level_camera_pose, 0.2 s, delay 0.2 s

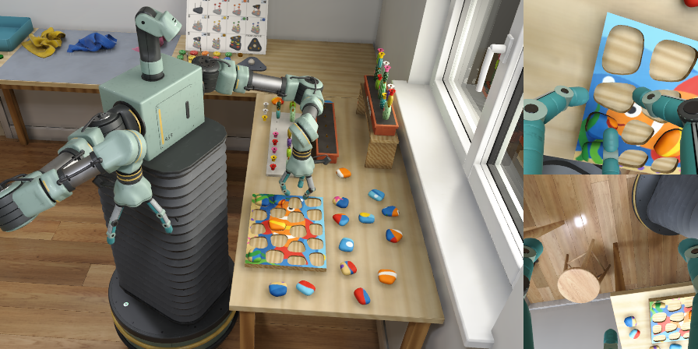R -293 919 931, 0 100 0, 69 0 73, 142, tips 0 -82 147, 71 41 147, -71 41 147. L 149 1113 1294, 0 100 0, 67 0 -74, 52, tips 0 34 147, 29 -17 147, -30 -17 147. Base. Camera 1181, 2 63 78, 100 -2 0
R427730483500600500569500573142t500500500i500500500m500500500 L537778573500600500567500426052t500500500i500500500m500500500 B500500500

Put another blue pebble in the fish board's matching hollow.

L568780575501600500563500422052
